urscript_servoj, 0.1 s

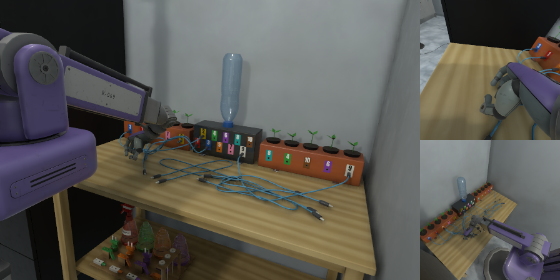R joints 2 70 66 44 -78 -68, 525 124 39, -39 19 -90, 47 88 -2, 8, tips 17 28 104, 18 67 105, 6 36 87, -9 32 78, -18 32 70. Torso joints 705. Base. Camera -302 -535 444, 89 35 -30, 38 -92 5
servoj([0.0394, 1.2157, 0.066, 0.7684, -1.3681, -1.1810])
rq_move(232)
set_thumb([0.017, 0.028, 0.104])
set_index([0.018, 0.067, 0.105])
set_middle([0.006, 0.036, 0.087])
set_ring([-0.009, 0.032, 0.078])
set_little([-0.018, 0.032, 0.070])
set_torso([0.705])
set_base([0.000, 0.000, 0.0000])

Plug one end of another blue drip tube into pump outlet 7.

servoj([0.0379, 1.2155, 0.066, 0.7683, -1.3670, -1.1799])
rq_move(234)
set_index([0.018, 0.068, 0.105])
set_ring([-0.009, 0.031, 0.077])
set_little([-0.018, 0.033, 0.071])
set_base([0.001, -0.058, 0.0001])
